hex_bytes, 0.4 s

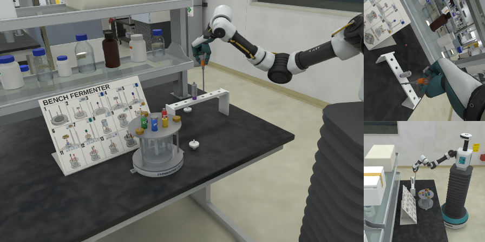R 77 393 1305, 13 97 18, -84 1 54, 6, tips 15 31 124, 16 59 125, 6 45 63, -10 42 56, -22 42 51. Base. Camera 710, -2 46 89, 100 4 0

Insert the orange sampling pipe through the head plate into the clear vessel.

B538906E273E818482FFF800800800800800800800800800800800800800800800800800800
